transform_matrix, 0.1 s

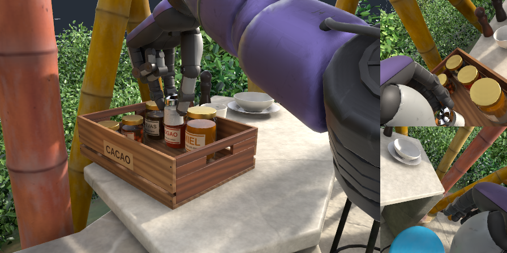R 660 63 236, 0 0 -100, 100 0 0, 168, tips 26 -18 216, 37 182 218, 7 183 219, -22 184 213, -49 181 180. L 703 831 186, 1 -1 -100, -94 -34 -1, 37, tips 27 -50 217, 42 -112 219, 11 -114 219, -17 -75 98, -39 -74 89. Camera -56 1004 392, 91 -26 -32, -27 -96 1
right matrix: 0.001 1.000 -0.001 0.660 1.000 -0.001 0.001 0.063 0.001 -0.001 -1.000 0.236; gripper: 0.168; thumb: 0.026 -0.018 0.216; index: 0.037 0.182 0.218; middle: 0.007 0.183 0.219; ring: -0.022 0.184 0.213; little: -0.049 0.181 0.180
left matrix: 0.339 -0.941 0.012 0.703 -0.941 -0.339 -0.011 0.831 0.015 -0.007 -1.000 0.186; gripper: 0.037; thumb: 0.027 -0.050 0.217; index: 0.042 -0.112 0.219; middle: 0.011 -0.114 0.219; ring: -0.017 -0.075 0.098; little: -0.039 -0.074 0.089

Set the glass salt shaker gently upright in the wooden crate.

right matrix: 0.001 1.000 0.001 0.660 1.000 -0.001 0.001 0.063 0.001 0.001 -1.000 0.236
left matrix: 0.343 -0.939 0.005 0.703 -0.939 -0.343 0.004 0.831 -0.002 -0.006 -1.000 0.180; gripper: 0.022; thumb: 0.028 -0.063 0.214; index: 0.041 -0.106 0.218; middle: 0.010 -0.107 0.216; little: -0.038 -0.074 0.089
